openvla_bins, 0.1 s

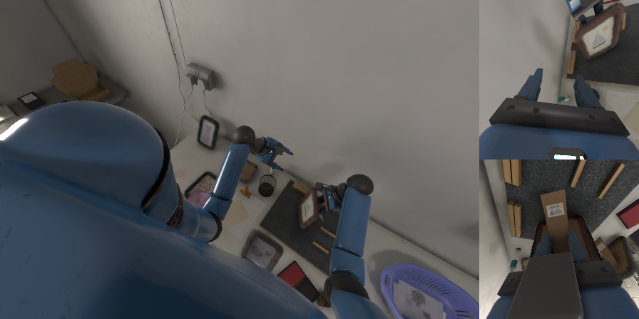R 337 205 782, -26 53 80, -13 81 -58, 36. L 182 4 743, 75 36 56, -49 87 9, 62. Base. Camera 1746, 0 -58 -81

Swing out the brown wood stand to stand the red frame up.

136 130 129 130 123 132 75 128 128 128 128 128 128 169 128 128 128
